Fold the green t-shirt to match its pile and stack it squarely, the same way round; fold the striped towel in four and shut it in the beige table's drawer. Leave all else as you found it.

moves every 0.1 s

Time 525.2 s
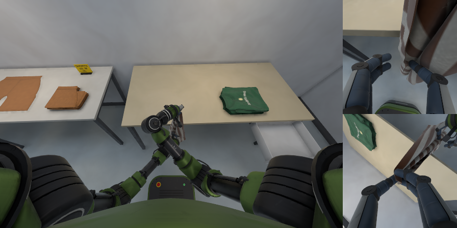C558 R510647345534576556430560461000t500492643i512498644m488503646e538655257 L499729342484564575599514509037t500527646i512474647m488474647e441658237 E500557

L495499503
L496499503
L497499502
hold
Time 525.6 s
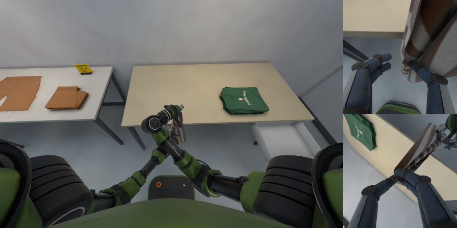C558 R510647345534576556430560461000t500492643i512498644m488503646e538655257 L498729344484564575599514509037t500527646i512474647m488474647e441658236 E500557

hold
hold
hold
hold
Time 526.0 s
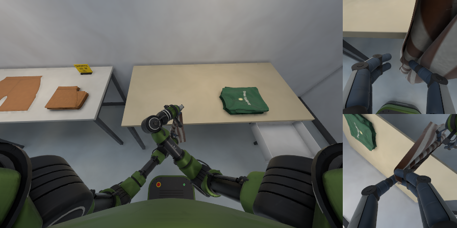C558 R510647345534576556430560461000t500492643i512498644m488503646e538655257 L498729344484564575599514509037t500527646i512474647m488474647e441658236 E500557

hold
hold
hold
hold
hold
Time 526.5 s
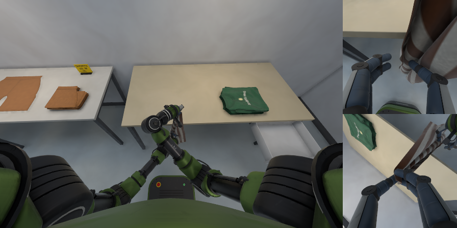C558 R510647345534576556430560461000t500492643i512498644m488503646e538655257 L498729344484564575599514509037t500527646i512474647m488474647e441658236 E500557

hold
hold
hold
hold
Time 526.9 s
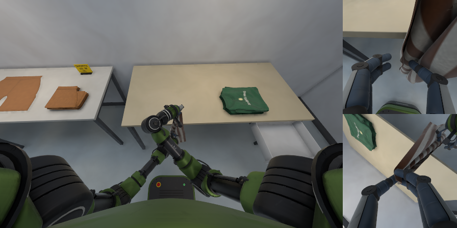C558 R510647345534576556430560461000t500492643i512498644m488503646e538655257 L498729344484564575599514509037t500527646i512474647m488474647e441658236 E500557

hold
hold
hold
L500500499500502500500
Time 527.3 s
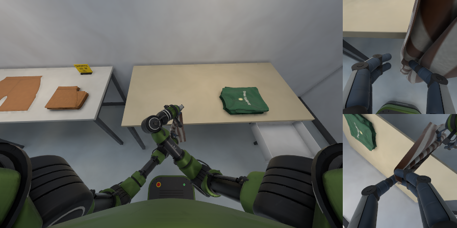C558 R510647345534576556430560461000t500492643i512498644m488503646e538655257 L498729344484564575599514509037t500527646i512474647m488474647e441658236 E500557

L500500499501505499500
L499500499501507499500
L499500499501508499500
L499500499501509499500
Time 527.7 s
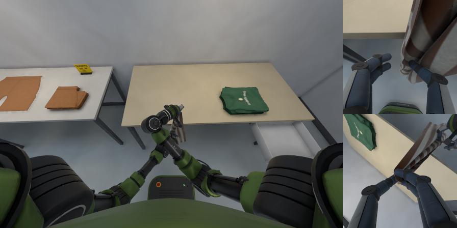C558 R510647345534576556430560461000t500492643i512498644m488503646e538655257 L498729344490564576599513502037t500527646i512474647m488474647e441658235 E500557

L500500499502511498500
L500499499502512498500
L500499499502512498500
L500499500502513498500
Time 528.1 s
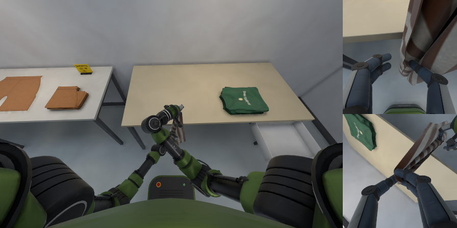C558 R510647345534576556430560461000t500492643i512498644m488503646e538655257 L498730344501563578599511490037t500527646i512474647m488474647e441657233 E500557

L501499500502513498500
L501500500502513498500
L501499500502513498500
L500499500502513498500
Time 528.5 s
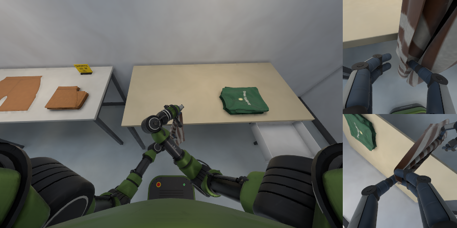C558 R510647345534576556430560461000t500492643i512498644m488503646e538655257 L498730344514561578597509476037t500527646i512474647m488474647e442657233 E500557

L500499500502513498500
L501500500502512498500
L501500499502512499500
L501500500501511499500
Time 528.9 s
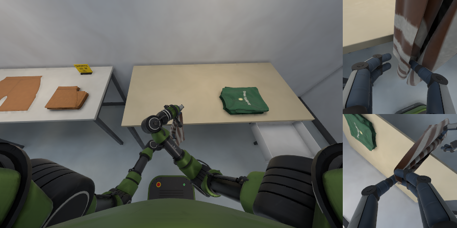C558 R510647345534576556430560461000t500492643i512498644m488503646e538655257 L498730344526559577592508462037t500527646i512474647m488474647e443658234 E500557

L501499499501510499500
L501499499501508499500
L500499499501507499500
L500499500501505499500
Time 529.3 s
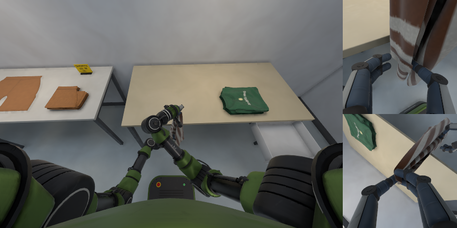C558 R510647345534576556430560461000t500492643i512498644m488503646e538655257 L499730344535557574588507453037t500527646i512474647m488474647e444658236 E500557

hold
hold
hold
hold
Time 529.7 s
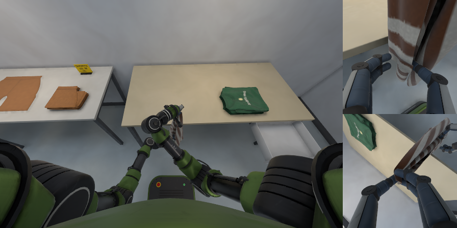C558 R510647345534576556430560461000t500492643i512498644m488503646e538655257 L499729344537557573587507451037t500527646i512474647m488474647e444658237 E500557

hold
hold
hold
hold
